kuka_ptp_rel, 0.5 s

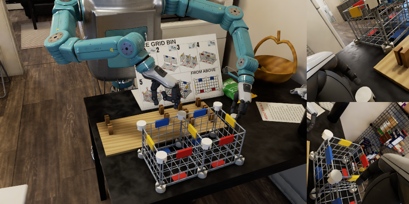R joints 88 15 -68 71 69 -63 4, 640 -4 198, 3 3 -100, 68 74 4, 33, tips 15 13 124, 15 80 125, 6 43 74. L joints 78 64 -94 82 109 -21 -13, 577 343 27, 3 -28 -96, -96 27 -10, 25, tips 15 -19 124, 15 -74 126, 6 -43 74. Torso joints 234. Camera 1319 -299 681, -79 29 -54, 34 94 0

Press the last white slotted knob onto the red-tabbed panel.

R: PTP_REL {A1 0.00, A2 -0.03, A3 0.00, A4 -0.06, A5 0.01, A6 0.01, A7 -0.03}
R: GRIP(33.5)
L: PTP_REL {A1 -1.31, A2 -0.60, A3 0.70, A4 -0.99, A5 0.91, A6 0.40, A7 -1.47}
L: GRIP(1.8)
L: SET_thumb({thumb_x 0.2, thumb_y -6.9, thumb_z 0.1})
L: SET_index({index_x 0.2, index_y 6.7, index_z 0.1})
